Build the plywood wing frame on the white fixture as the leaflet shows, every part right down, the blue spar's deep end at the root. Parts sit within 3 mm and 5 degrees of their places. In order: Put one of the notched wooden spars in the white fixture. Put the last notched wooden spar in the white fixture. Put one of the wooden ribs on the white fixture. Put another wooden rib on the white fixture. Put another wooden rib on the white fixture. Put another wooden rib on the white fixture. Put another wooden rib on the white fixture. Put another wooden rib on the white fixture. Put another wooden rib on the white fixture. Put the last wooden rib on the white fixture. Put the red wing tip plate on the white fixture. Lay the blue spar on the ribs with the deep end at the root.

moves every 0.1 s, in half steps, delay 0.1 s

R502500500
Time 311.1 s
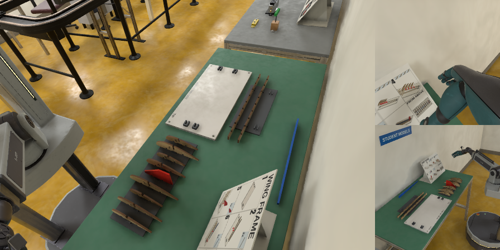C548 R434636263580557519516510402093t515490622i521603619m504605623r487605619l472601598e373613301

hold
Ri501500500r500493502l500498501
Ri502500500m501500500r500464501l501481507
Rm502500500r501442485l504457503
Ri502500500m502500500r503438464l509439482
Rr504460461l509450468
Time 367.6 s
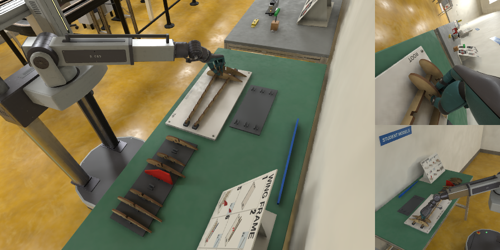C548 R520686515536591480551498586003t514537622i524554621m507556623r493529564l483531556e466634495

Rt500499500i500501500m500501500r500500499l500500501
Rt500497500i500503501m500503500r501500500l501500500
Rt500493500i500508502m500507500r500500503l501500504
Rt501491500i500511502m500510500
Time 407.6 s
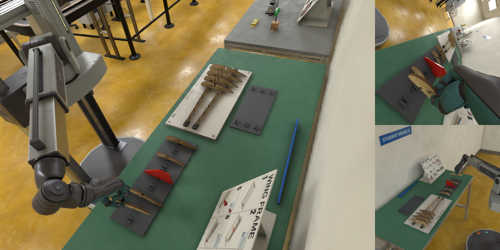C548 R428667331535592481545501589001t515538621i523554621m507555622r492528566l483531557e390618335

R552492596m499493497
R554502598502500500500
R552506596t501513495
R552508596
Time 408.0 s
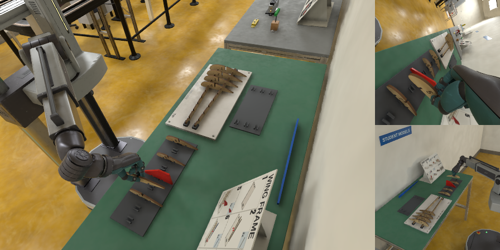C548 R439666352535592481545501589001t515538621i523554621m507555622r492528564l483531556e399615354

R552508596
R552506596
R552506596
R554506598
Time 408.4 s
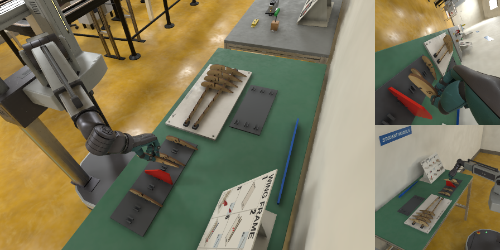C548 R450667373534592481545501589001t515538622i523554621m507555622r492528564l483531556e407617373

R552506596
R552506598
R552506596
R552508594
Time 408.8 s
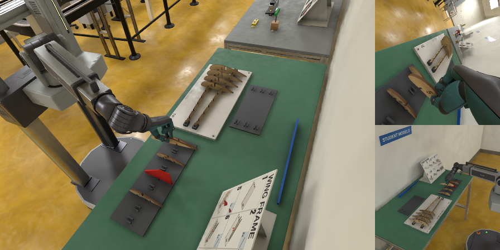C548 R461668394534592481545502589001t515538622i523554621m507555622r492528564l483531556e415617392

R554508596
R554506596
R552506594
R552506596
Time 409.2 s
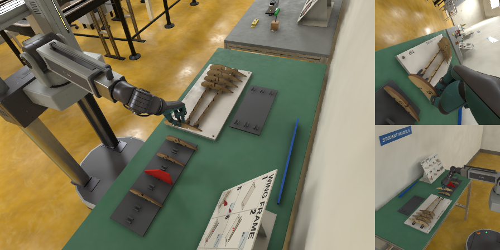C548 R471670412534592481545502589001t515538622i523554621m507555622r492528564l483531556e424619409

R552506598502498500500
R552506596i500496499m498492496
R554506594
R554506594
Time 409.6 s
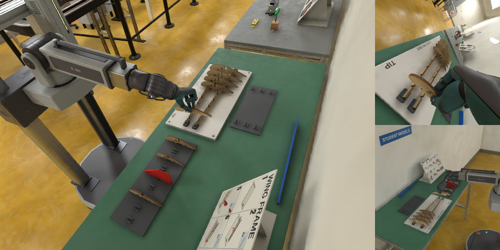C548 R483671436533592482544502590001t515538622i523553621m506555622r492528564l483531556e433620427

R552506594
R552506596
R552508596
R554510594
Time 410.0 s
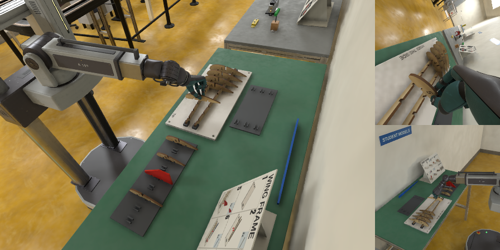C548 R494673457533592481544502590001t515538622i524553621m505555622r492528564l483531556e443621443

R552514592
R548520586
R536526564
R522528536
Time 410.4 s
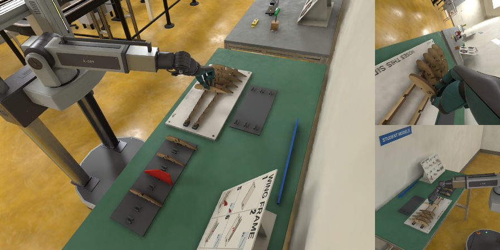C548 R505677477533592481544502590001t515538622i524553621m505555622r492528564l483531556e453623460

R510518514
R504508502
hold
hold
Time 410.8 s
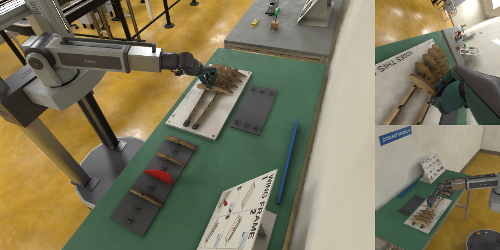C548 R507680480534592482544501590001t515538622i524553621m505555622r492528564l483531556e456627464

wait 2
R500498494
hold
R498500494
hold
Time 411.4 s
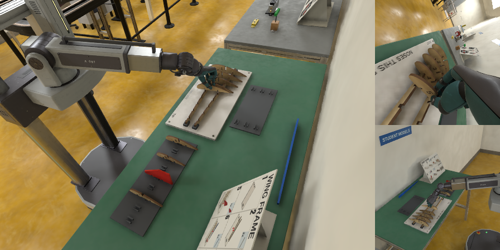C548 R507680480534592482544501590001t515538622i524553621m505555622r492528564l483531556e456627464

R500500498
hold
R502500498500504502500
R502504500498510502500
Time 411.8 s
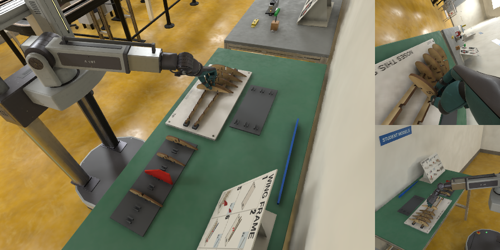C548 R506680480534592482545501589001t515538622i524553621m505555622r492528564l483531556e455627464

R502508502496514504500
R500512502496516504500
R502512500498512502500
R500512498498506502500
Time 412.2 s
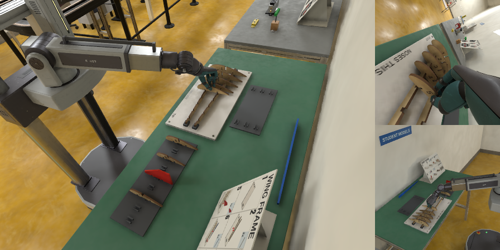C548 R507682480529593476553505584001t515538622i524553621m505555622r492528564l483531556e455628467

R500512498
R500512498
R500512498
R500514498
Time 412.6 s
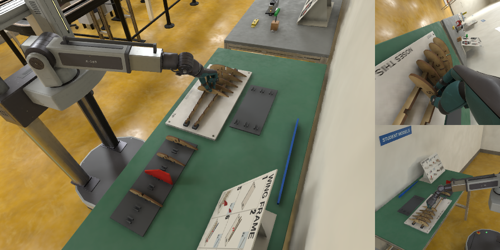C548 R507684480528593475555506584001t515538622i524553621m505555622r492528564l483531556e456630468

R500514498
R502514498
R502510498t500513495i498496499m500493497
hold
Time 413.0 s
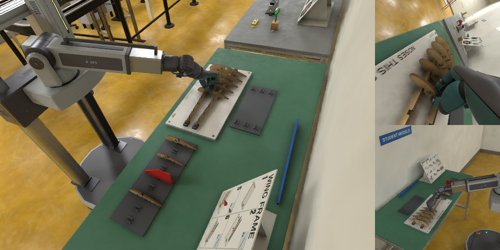C548 R507687480528593475555506584001t515538622i524553621m505555622r492528564l483531556e456632468

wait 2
Rt500510497m500495498
R502500496t500503499i500499500m500498499r500500499
Rt500499500i500501500m500501500r500501500
Rr499500500
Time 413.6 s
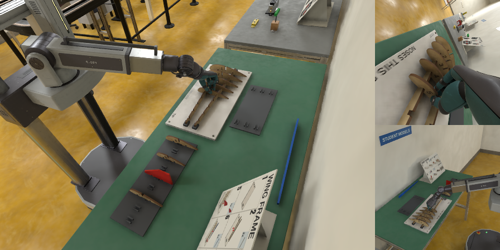C548 R506688480528593475555506584002t515537622i523554621m505555622r492528564l483531556e456632468

Rm500501500r500500499
Rt500499500i500501501m500501500r500500499
Rt500497500i500503501m500503500
Rt500493500i500509502m500507500r500500503l500499504
R500492498t500491499i500512501m500510500r500501506l500500505
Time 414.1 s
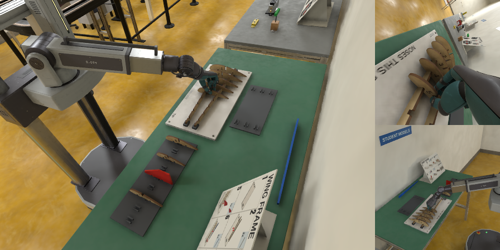C548 R507688480528593475555506584008t515535622i523557622m505558622r492529565l483531556e456632468

R500480498t500494500i501509501m501508500l500501510
R498464496l500500507
R496448492r500501503l500500506
R486448472t500504500i500497500m500497500r499502507l500501507
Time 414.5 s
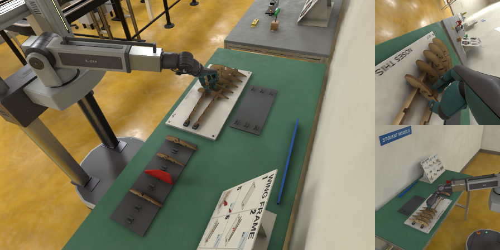C548 R506682480528593475555506584025t515527622i524567623m506567622r492530572l482531565e455629468

R470466438502498498500t501506499i500497500m500499500r499501505l500502505
R458484414t500502500i500499500r499501504l500502504
R452494406502496498500t500501500i500499500m500498500
R450502404t500504499i500496499r500500499l501500500
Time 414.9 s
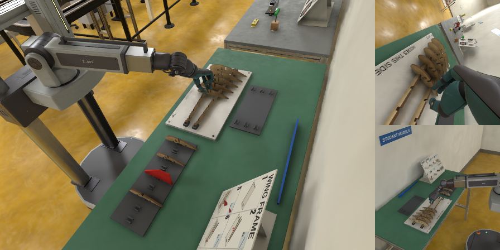C548 R499675466530592477554504584019t515531622i524565623m506566623r491531578l482532570e449623458

R450506404500498498500t500500501i500499500m500500501r500500499l500500501
R452506404500496500500t500500501m500499500
R452506404500496500500
R452506406500498500500m500499500
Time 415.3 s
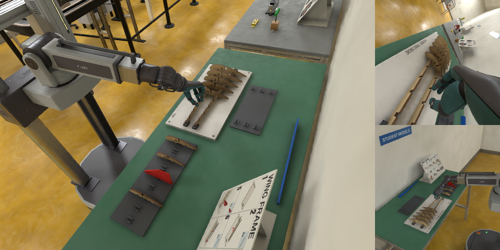C548 R489676446532592478551503586017t515532622i524564623m506564623r491531578l481532570e439623441

R452506404500498500500t500500499
R452506406500496500500
R452508404500496500500
R452508406500498498500
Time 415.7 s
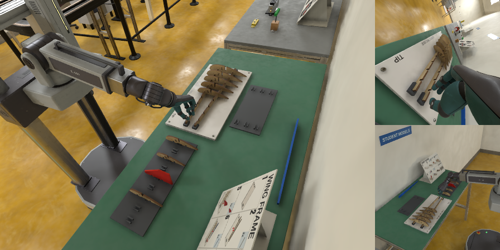C548 R478677426534592480549501587017t515532622i524564623m506563623r491531578l481532571e430625424

R454510406502498498500
R460512418500496500500
R472514438
R482512464500500502500
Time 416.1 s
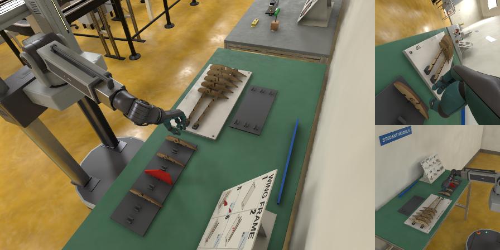C548 R469679408536591482546499589017t515532622i524564623m506563623r491531578l481532571e422627407

R494508484
hold
R502500500
hold
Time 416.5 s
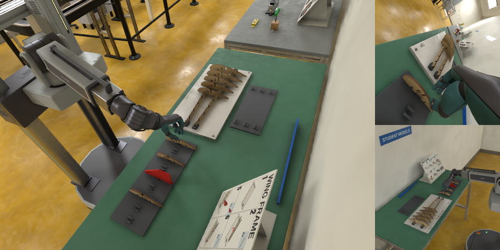C548 R467681405536592482547499588017t515532622i524564623m506563623r491531578l481532571e420628403

hold
hold
R500502500
hold
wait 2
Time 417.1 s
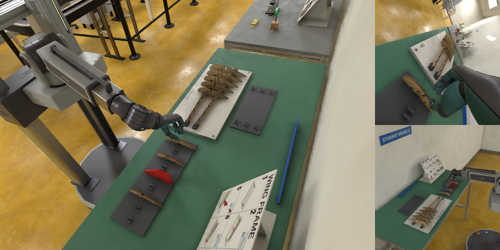C548 R467681405536592482547500588017t515532622i524564623m506563623r491531578l481532571e420628404

R502512500
R502526500498500500500
R502534500
R502536498
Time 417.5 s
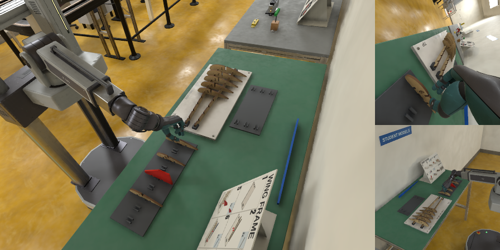C548 R467684406536591481547500588017t515532622i524564623m506563623r491531578l481532571e420630404

R500532498
R500522498
hold
hold
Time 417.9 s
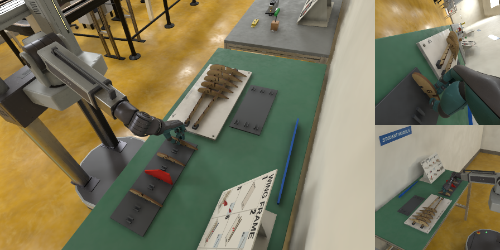C548 R467690406536591481547500588017t515532622i524564623m506563623r491531578l481532571e420636404

Rt500501501i500497500m500498500
Rt500504501i500494499m500495500
R500502498t500504500i500494499m500495500
Rt500505500i500495499m500495500
Rt500505500i500495499m500495500
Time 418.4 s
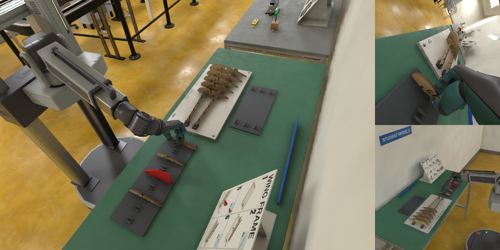C548 R467690406536591481547500588012t515533622i524560622m506560623r491531578l481532571e420636404

R502500500t500505500i500495499m500495500
Rt500503500i500495499m500494500
Rt501507497i499498499m500497498l501500499
Rt502515493i498495498m499495496r500499496l502500497
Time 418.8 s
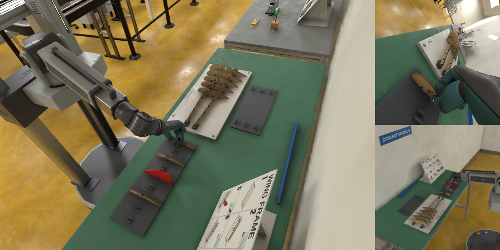C548 R467690406536591481547500588003t515537623i524555621m506555624r491531578l481532571e420636404

Rt503522490i498493498m499492495l502499496
Rt502520491i498492497m499491495r500499496
Rt502518492i498491497r500499496l502500496
Rm499490495r500499496l502500496
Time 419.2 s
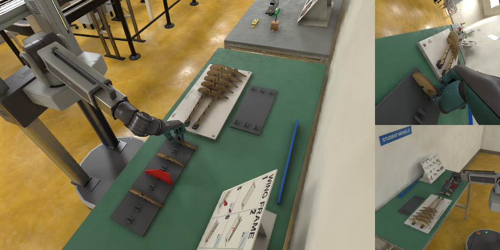C548 R467690406536591481547500588001t515539622i523555621m506555623r491530574l482531566e420636404

Rr500499496
Rr500499496l501499496
hold
Rr500499496l500500496
R500498498t502517492m500491496r500499496
R500484498500498502500t502515493i499492497m501492496r500500496
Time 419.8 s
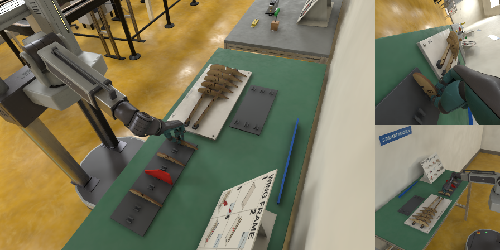C548 R467690406536591481547500588001t515539622i523555621m505555623r492529569l483530560e420636404

R504468504500496502500t502514494i499493498m501493497r500500496l500500498
R516460526t501514494i499494498
R528460552t501513494m499494497r500500497
R542470576t501513495i499495498
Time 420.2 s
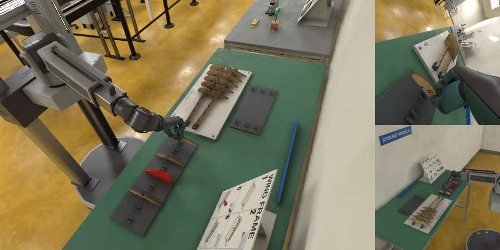C548 R468684408535592481545501589001t515538622i524555621m507555623r492528565l483531557e422631406

R550480590
R554486598t501513495
R552488598
R552490598i499496499m500495498
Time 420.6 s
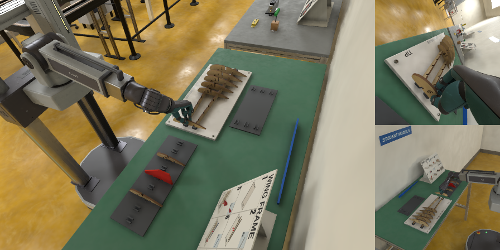C548 R478679426535592481545502589002t515538622i524554621m506555622r492528564l483531556e430626421

R554490598
R554488596t501512496
R552490596t501512495m499494497
R552496596502498500500
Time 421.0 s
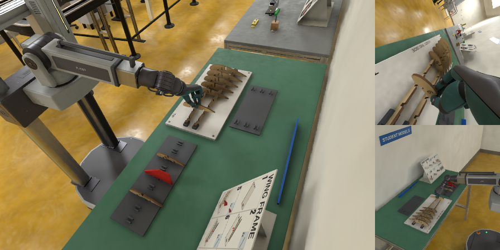C548 R490677448534592481545502589002t515538622i524554621m507555623r492528564l483531556e439624439

R550504592
R538516566
R522524540
R510518516
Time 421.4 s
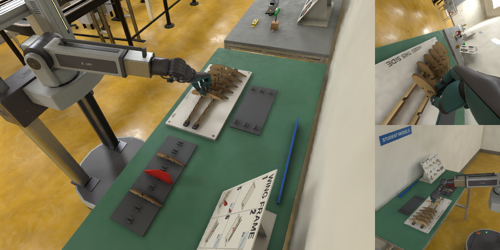C548 R499677465534592481545502589002t515538622i524554621m506555623r492528564l483531556e449625453

hold
hold
hold
hold
hold
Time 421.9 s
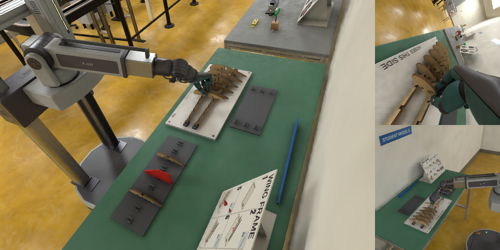C548 R501680469535592481545501590002t515538622i524554621m506555623r492528564l483531556e450627455

R500500496
hold
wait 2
R500508498500506502500
R502514500500512502500
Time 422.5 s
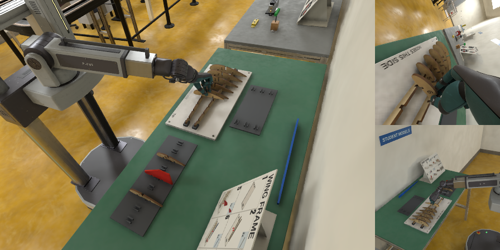C548 R501680469535592481544501590002t515538622i524554621m506555623r492528564l483531556e450627455

R502516500500510502500
R500516498
R500514496500502500500
R500514498
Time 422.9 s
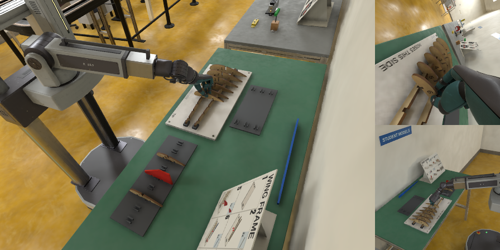C548 R501684469532592479550502587002t515538622i524554621m506555623r492528564l483531556e449630456

R500514498
R500514498
R500514498
R500514498
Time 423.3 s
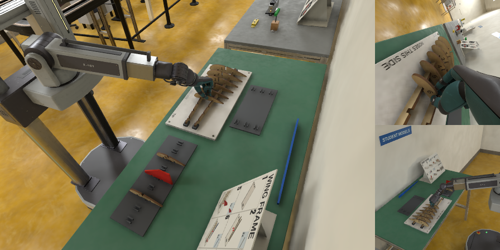C548 R501686469532592479550502586002t515538622i524554621m506555623r492528564l483531556e449632457

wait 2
Rt502509497i499497499m500496498
Rt500503499i500499499m500499499
Rt500499500i500501500m500501500r500500501
Rr500500501
Rt500499500i500501500m500501500r500500499
